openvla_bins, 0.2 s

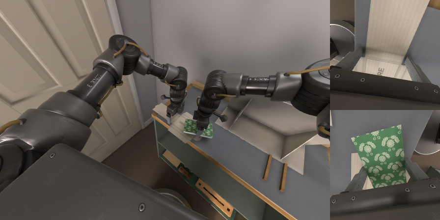R 183 96 602, 0 67 74, -25 72 -65, 86. L 63 45 703, 0 68 74, 67 -55 50, 102. Base. Camera 571, 0 -67 -74

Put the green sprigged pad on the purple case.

118 123 135 128 143 145 180 126 124 126 128 128 128 237 128 128 128
